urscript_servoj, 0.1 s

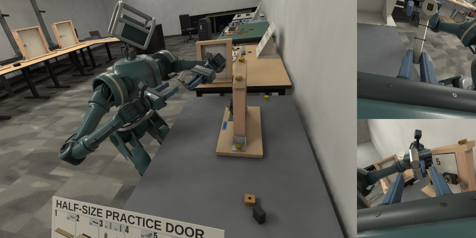R joints 18 61 -4 128 141 -41 -45, 375 -141 1081, 22 97 13, 97 -20 -14, 50. L joints 77 38 -64 106 134 -54 -40, 391 -32 1045, -23 -93 -29, -97 20 14, 15. Torso joints 278. Base. Camera 917 -767 1378, -57 67 -48, 80 58 -14
servoj([0.3073, 1.0565, -0.0635, 2.2421, 2.4632, -0.7127, -0.7896]) # right
rq_move(140) # right
servoj([1.3431, 0.6687, -1.1130, 1.8501, 2.3435, -0.9346, -0.7011]) # left
rq_move(220) # left
set_torso([0.278])
set_base([0.000, 0.000, 0.0000])

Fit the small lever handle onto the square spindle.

servoj([0.3386, 1.0696, -0.0884, 2.2433, 2.4532, -0.7052, -0.7688]) # right
servoj([1.3420, 0.6690, -1.1123, 1.8503, 2.3443, -0.9342, -0.7023]) # left
rq_move(255) # left
set_base([0.000, 0.000, -0.0002])
